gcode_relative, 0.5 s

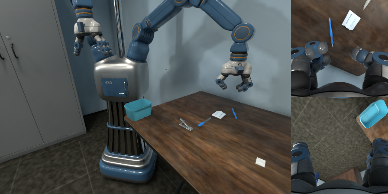R 445 51 1043, 0 0 -100, 0 100 0, 115, tips 0 -72 116, 15 70 117, -15 70 117. L 330 643 862, 0 -1 -100, -12 -99 1, 38, tips 0 32 108, 15 -29 110, -15 -29 110. Camera 977 399 1063, -90 -22 -37, -22 98 -5

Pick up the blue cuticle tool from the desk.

T2 G91 G1 X-16.8 Y34.1 Z-79.8 A0.0 B0.0 C-1.0 S17.2
T2 M100 (thumb) 0.0 -6.7 -1.7
T2 M100 (index) 0.0 4.9 -1.1
T2 M100 (middle) 0.0 4.9 -1.1
